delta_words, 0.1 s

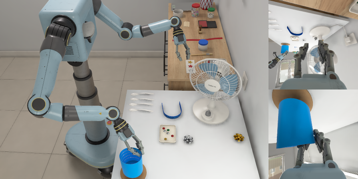R -43 1054 738, 52 70 -50, 78 -15 60, 3. L 242 967 1353, 19 73 -66, 98 -11 16, 32. Camera 1180, -4 66 75, 100 7 0

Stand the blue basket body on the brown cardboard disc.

R right 1 down 15 away 1 tipnear 2 cw 2 close 3 L right 0
